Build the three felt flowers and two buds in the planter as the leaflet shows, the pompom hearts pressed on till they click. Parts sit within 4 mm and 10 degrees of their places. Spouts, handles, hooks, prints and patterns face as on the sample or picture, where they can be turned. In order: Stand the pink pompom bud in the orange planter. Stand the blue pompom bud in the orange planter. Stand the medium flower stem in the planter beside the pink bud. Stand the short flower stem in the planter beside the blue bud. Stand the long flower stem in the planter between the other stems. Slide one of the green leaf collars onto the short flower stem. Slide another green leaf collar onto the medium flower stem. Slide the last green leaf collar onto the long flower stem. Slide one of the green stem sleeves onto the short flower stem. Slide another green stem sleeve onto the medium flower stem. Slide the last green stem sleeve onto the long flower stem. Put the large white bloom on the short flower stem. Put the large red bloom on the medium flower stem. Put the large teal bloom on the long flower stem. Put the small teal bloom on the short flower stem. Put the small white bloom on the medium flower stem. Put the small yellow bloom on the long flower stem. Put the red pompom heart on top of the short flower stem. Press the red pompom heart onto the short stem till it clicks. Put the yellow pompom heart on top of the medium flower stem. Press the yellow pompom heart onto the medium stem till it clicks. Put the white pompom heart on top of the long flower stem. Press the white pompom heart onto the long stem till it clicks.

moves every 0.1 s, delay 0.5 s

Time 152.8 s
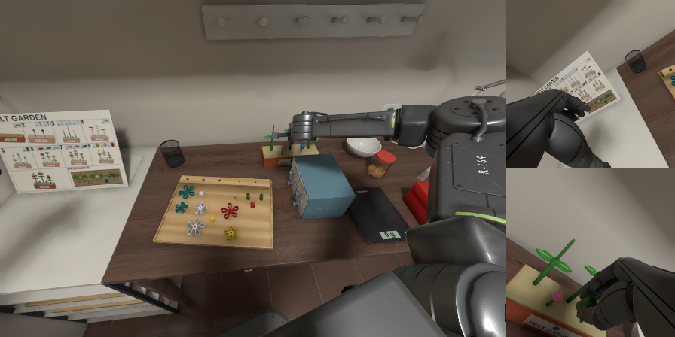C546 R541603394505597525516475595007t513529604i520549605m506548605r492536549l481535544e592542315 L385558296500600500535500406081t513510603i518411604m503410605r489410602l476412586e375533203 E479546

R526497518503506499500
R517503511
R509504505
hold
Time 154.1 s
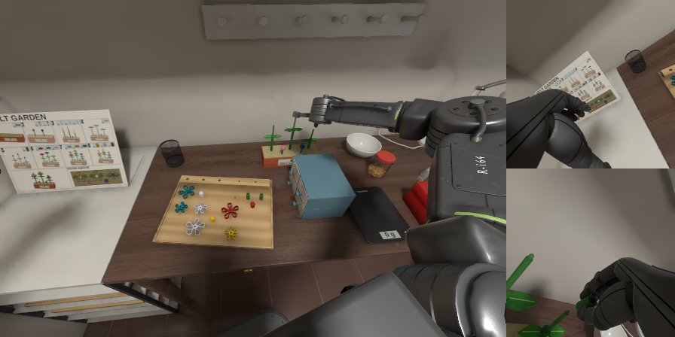C546 R564597410515593533539464585007t513529604i520549605m506548605r492536549l481535544e591543316 L385558296500600500535500406081t513510603i518411604m503410605r489410602l476412586e375533203 E479546

R499506499
R500504499
R500503498
R500502498
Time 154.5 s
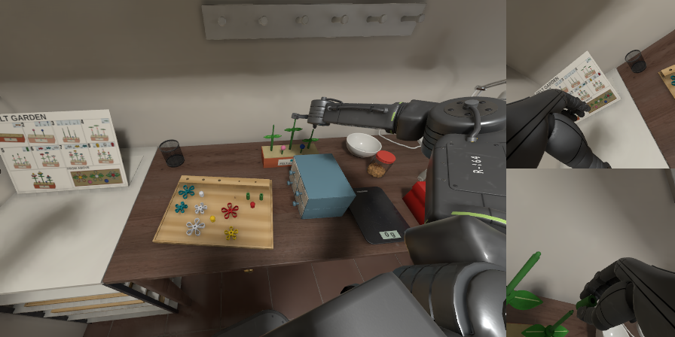C546 R563600411515593533539464585007t513529604i520549605m506548605r492536549l481535544e590544317 L385558296500600500535500406081t513510603i518411604m503410605r489410602l476412586e375533203 E479546

R500502497
R500502497
R500502498
R500502499499500500500
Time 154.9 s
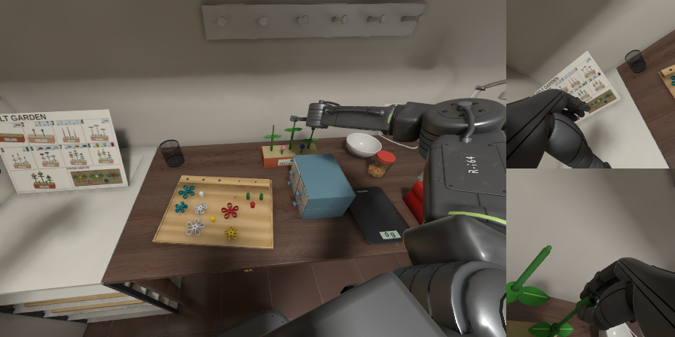C546 R562601411515593533539464585007t513529604i520549605m506548605r492536549l481535544e589545317 L385558296500600500535500406081t513510603i518411604m503410605r489410602l476412586e375533203 E479546

R501502500
R502501502495500502500
R503501503490501505500
R503499504489501506500
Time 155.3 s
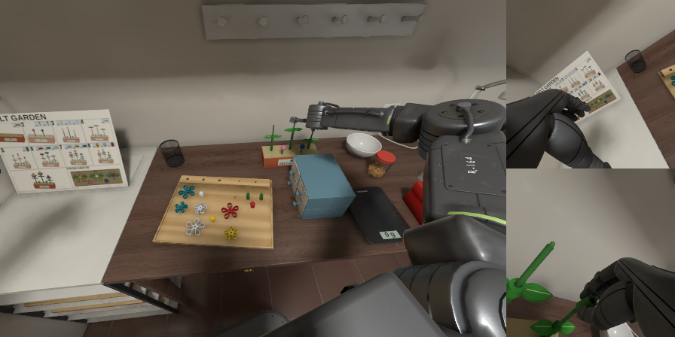C546 R562602410515593533539464585007t513529604i520549605m506548605r492536549l481535544e590545317 L385558296500600500535500406081t513510603i518411604m503410605r489410602l476412586e375533203 E479546

R501499502492500505500
hold
hold
hold
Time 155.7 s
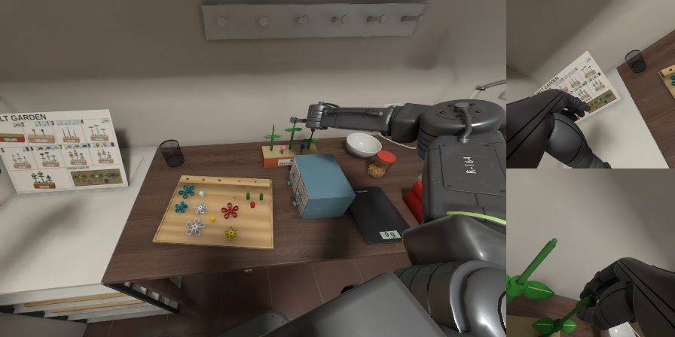C546 R563603411513596527540471587007t513529604i520549605m506548605r492536549l481535544e589545318 L385558296500600500535500406081t513510603i518411604m503410605r489410602l476412586e375533203 E479546

hold
hold
Rt502508497i500496499
hold
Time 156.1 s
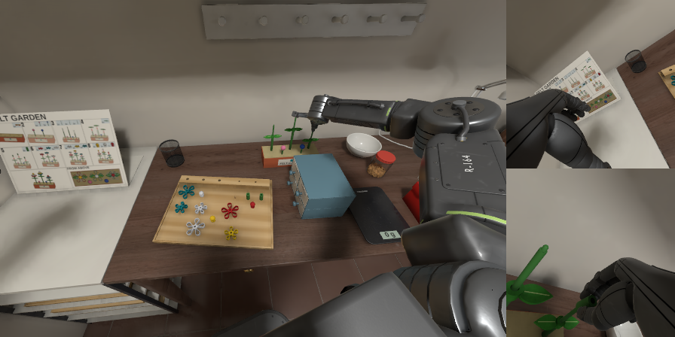C546 R563603411509597522541476588007t513529604i519549605m506548605r492536549l481535544e588545318 L385558296500600500535500406081t513510603i518411604m503410605r489410602l476412586e375533202 E479546

R500499498
hold
Rt500506498m499497499
R500499499
hold
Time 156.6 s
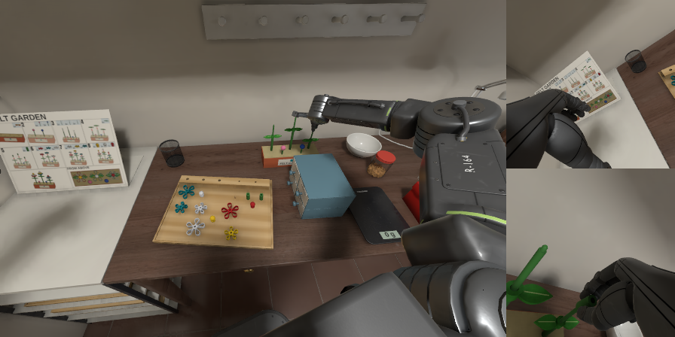C546 R563603411509597522541476588006t514530604i520549605m506548605r492536549l481535544e588545318 L385558296500600500535500406081t513510603i518411604m503410605r489410602l476412586e375533203 E479546

hold
R501500501494500502500
R501501502488500505500
R502502503483500507500
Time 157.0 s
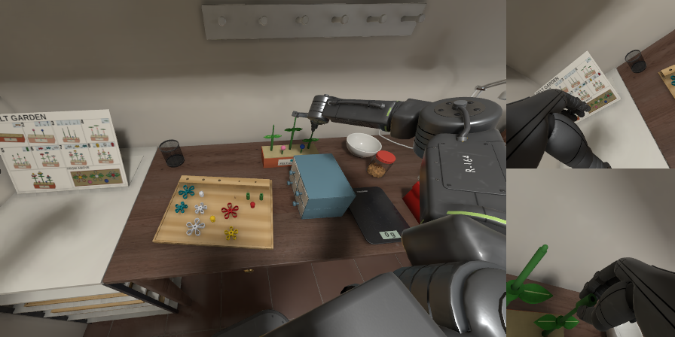C546 R563603411509597522541476588006t513530604i520549605m505548605r492536549l481535544e588545318 L385558296500600500535500406081t513510603i518411604m503410605r489410602l476412586e375533203 E479546

R501503503482500508500e481499510
R500506502487500506500
R500511501
R500515499
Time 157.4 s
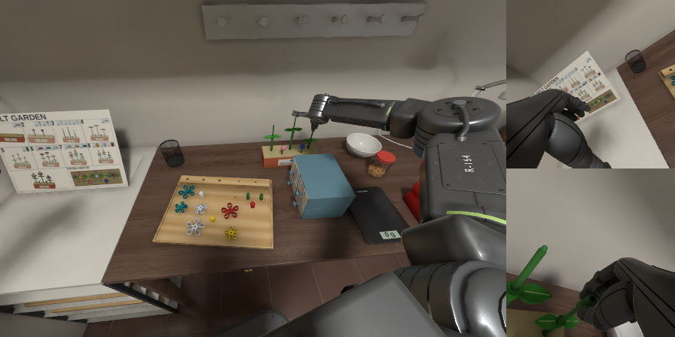C546 R563604411508598517541482589006t513530604i520549605m505548605r492536549l481535544e587544319 L385558296500600500535500406081t513510603i518411604m503410605r489410602l476412586e375533203 E479546

R500517499
R501517499
R501516499
R501513499
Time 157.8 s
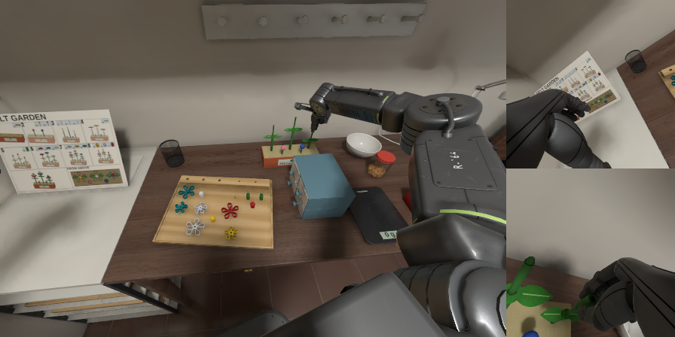C546 R563606412500600501542499591006t513530604i520549605m505548605r492536549l481535544e582545322 L385558296500600500535500407081t513510603i518411604m503410605r489410602l476412586e375533202 E479546

R500510499
hold
hold
hold
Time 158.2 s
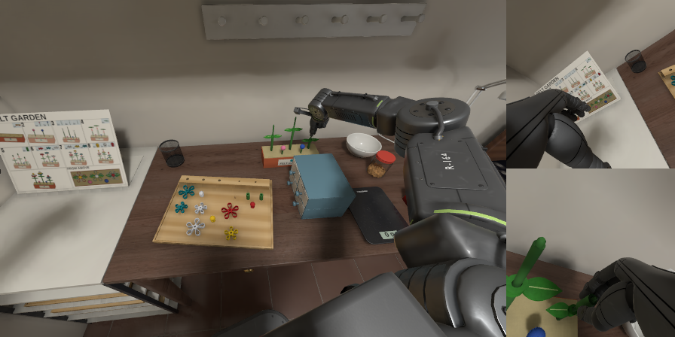C546 R563612412500600500542500591006t513530604i520549605m505548605r492536549l481535544e581547322 L385558296500600500535500406081t513510603i518411604m503410605r489410602l476412586e375533202 E479546

hold
Rt500503499i499497499m500499499
Rt500499500i500499500m500499500
Ri500501500m500501500
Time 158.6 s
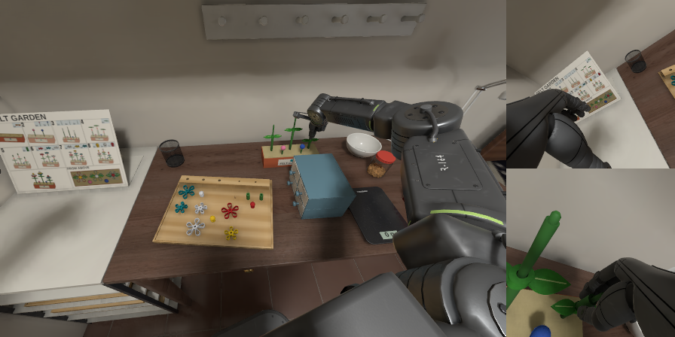C546 R563614412500600500542500591006t513530604i520549605m505548605r492536549l481535544e581549323 L385558296500600500535500406081t513510603i518411604m503410605r489410602l476412586e375533202 E479546

Rt500499500i500502500m500502500
Rt500498500i500503500m500503500
Rt500497500i500503500m500503500
Rt500492500i500508500m500509500r500499502l500500501
Rr500498503l501498504
Rr500499502
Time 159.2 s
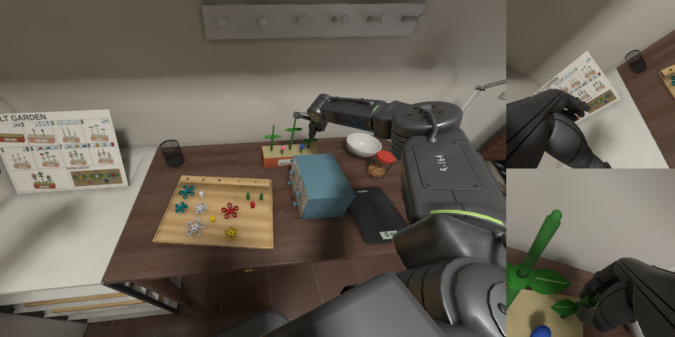C546 R563614412500600500542500591009t513528604i521550606m505549605r492536549l481535544e581549323 L385558296500600500535500406081t513510603i518411604m503410605r489410602l476412586e375533202 E479546

Rr500500502l500500503
Rr500500502l500500501
Rm501500500l500500501
Rr500500502l501499502
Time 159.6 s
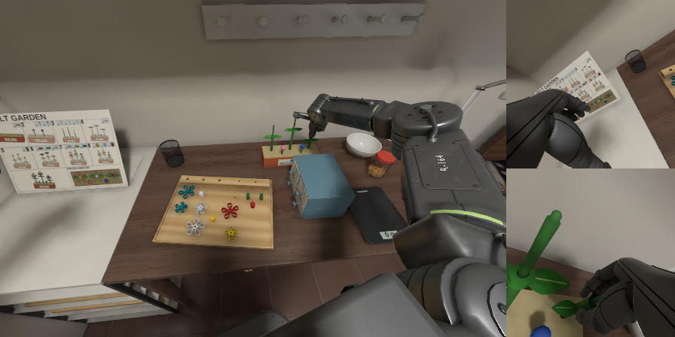C546 R563614412500600500542500591023t513522604i520557605m505557605r492535550l482534545e581549323 L385558296500600500535500406081t513510603i518411604m503410605r489410602l476412586e375533202 E479546

Rl500500501
Rr500500502l500500501
hold
hold
R501490499
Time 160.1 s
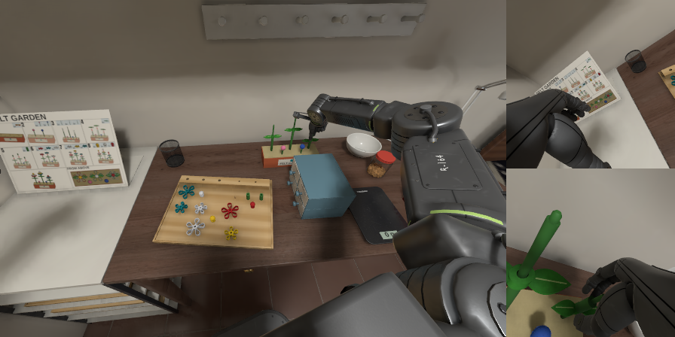C546 R563614412500600500542500591027t513520604i520559605m506559605r492534555l482533550e581549323 L385558296500600500535500406081t513510603i518411604m503410605r489410602l476412586e375533202 E479546

R501480499
R500471498
R500467498e503486497
R498466496500497500500e505484496
R495468492500495500500e508484494
R487477482500491500500
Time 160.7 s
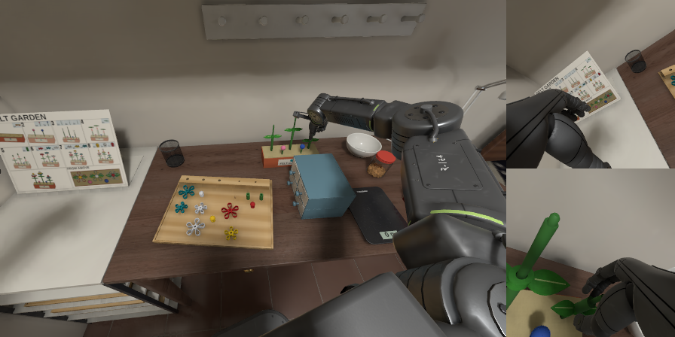C546 R563612412500600500542500591027t513520604i520559605m506559605r492534555l482533550e581548322 L385558296500600500535500406081t513510603i518411604m503410605r489410602l476412586e375533202 E479546

R481487473500488500500
R478495470500483500500i499500500
R480500471500480500500
R480504472499477500500
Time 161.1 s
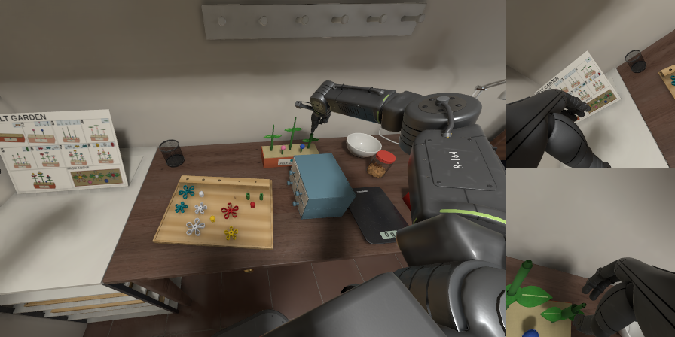C546 R562601411500600501539499592027t513520604i520559605m506559605r492534555l482533550e583543321 L385558296500600500535500406081t513510603i518411604m503410605r489410602l476412586e375533202 E479546

R479507470499476501500
R475509466499475501500
R472510462499475501500e516504488
R470511460500475500500e513501489
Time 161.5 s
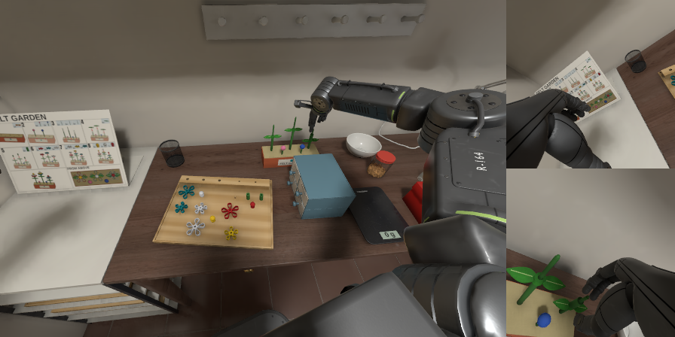C546 R556599403501600501525499597027t513520604i520559605m506559605r492534555l482533550e590541316 L385558296500600500535500406081t513510603i518411604m503410605r489410602l476412586e375533203 E479546

R469512459500475500500e512503490
R469513460500475500500e509503492
R469512462499475501500e506504495
R470513464499475501500
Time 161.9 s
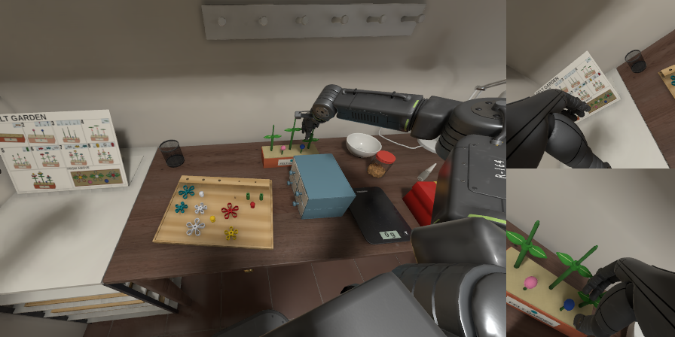C546 R548601393500600500498500600027t513520604i520559605m506559605r492534555l482533550e596543312 L385558296500600500535500406081t513510603i518411604m503410605r489410602l476412586e375533203 E479546

R470513466499475501500
R469514467499475500500
R467515467500475500500
R462518466500476500500
